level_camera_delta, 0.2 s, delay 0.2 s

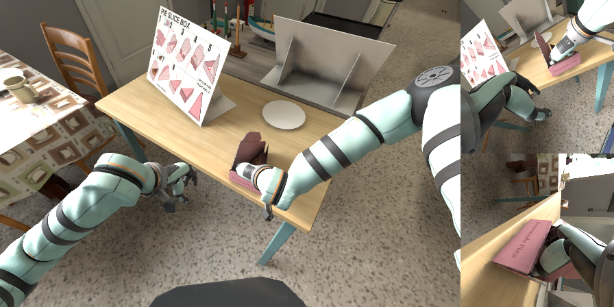R 73 526 334, 31 79 54, -87 0 49, 31, tips 13 10 104, 14 69 106, 5 38 54. L -91 451 230, 22 97 -10, -30 -3 -95, 22, tips 13 -15 105, 13 -63 105, 5 -37 62. Base. Head -6 45. Camera 555, 1 79 61, 100 -1 0

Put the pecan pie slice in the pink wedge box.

R499476499491501505501t500500500i500500500m500500502 L500500500500500500499t500500500i500500500m500500501 B500500500
